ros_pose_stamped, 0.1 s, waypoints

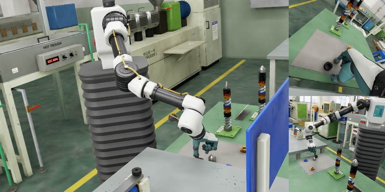R 295 -576 55, -7 10 -99, 79 62 0, 30, tips 15 15 124, 15 78 125, 6 44 74, -10 41 66, -21 40 59. Base. Camera 38 -1714 728, 4 94 -33, 99 -8 -11
pose: {position: {x: 0.2947, y: -0.5762, z: 0.0551}, orientation: {x: -0.435, y: -0.898, z: -0.027, w: 0.054}}
gripper: {position: 0.0304}
thumb: {thumb_x: 0.0145, thumb_y: 0.0154, thumb_z: 0.1240}
index: {index_x: 0.0151, index_y: 0.0780, index_z: 0.1254}
middle: {middle_x: 0.0058, middle_y: 0.0437, middle_z: 0.0740}
ring: {ring_x: -0.0097, ring_y: 0.0405, ring_z: 0.0660}
little: {little_x: -0.0210, little_y: 0.0395, little_z: 0.0593}
base: {forward: 0.0000, left: 0.0000, turn_left: 0.000}

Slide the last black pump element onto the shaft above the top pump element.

pose: {position: {x: 0.2884, y: -0.5615, z: 0.0339}, orientation: {x: -0.435, y: -0.898, z: -0.027, w: 0.054}}
gripper: {position: 0.0311}
thumb: {thumb_x: 0.0147, thumb_y: 0.0146, thumb_z: 0.1240}
index: {index_x: 0.0149, index_y: 0.0784, index_z: 0.1254}
middle: {middle_x: 0.0058, middle_y: 0.0439, middle_z: 0.0736}
little: {little_x: -0.0207, little_y: 0.0395, little_z: 0.0593}
base: {forward: -0.0001, left: -0.0001, turn_left: 0.000}
